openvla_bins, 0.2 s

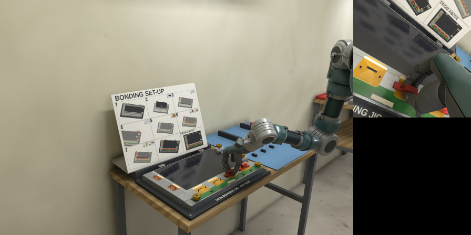R 207 205 1094, -5 95 32, -62 -28 73, 6, tips 15 36 123, 24 57 125, 7 58 124, -10 43 56, -22 42 51. Base. Camera 565, 1 -95 -30

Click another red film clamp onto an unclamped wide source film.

127 120 126 128 128 128 0 128 128 128 128 128 128 128 128 128 128 128 128 128 128 128 128 128 128
